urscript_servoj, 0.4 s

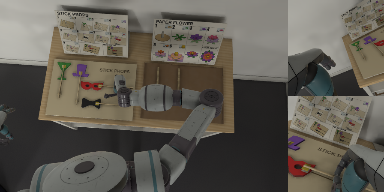R joints 85 48 -94 125 20 -71 108, 600 -63 31, 6 29 -96, 98 -21 -1, 0, tips 24 47 134, 27 67 136, 8 55 86. L joints 67 123 -59 144 69 -35 44, 403 465 271, 0 0 -100, -100 0 0, 119, tips 21 14 152, 30 -130 154, 6 -130 154. Torso joints 482. Base. Camera 162 -167 1504, 23 -4 -97, -13 -99 1
servoj([1.4874, 0.8392, -1.6458, 2.1836, 0.3569, -1.2367, 1.8933]) # right
rq_move(255) # right
set_thumb([0.024, 0.047, 0.134]) # right
set_index([0.027, 0.067, 0.136]) # right
set_middle([0.008, 0.055, 0.086]) # right
servoj([1.1638, 2.1545, -1.0286, 2.5085, 1.2098, -0.6025, 0.7678]) # left
rq_move(0) # left
set_thumb([0.021, 0.014, 0.152]) # left
set_index([0.030, -0.130, 0.154]) # left
set_middle([0.006, -0.130, 0.154]) # left
set_torso([0.482])
set_base([0.000, 0.000, 0.0000])

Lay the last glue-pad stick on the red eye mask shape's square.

servoj([1.4766, 0.8395, -1.6447, 2.1757, 0.3535, -1.2232, 1.8959]) # right
set_thumb([0.025, 0.050, 0.132]) # right
set_index([0.027, 0.065, 0.135]) # right
set_middle([0.008, 0.054, 0.086]) # right
set_base([0.000, 0.000, 0.0002])
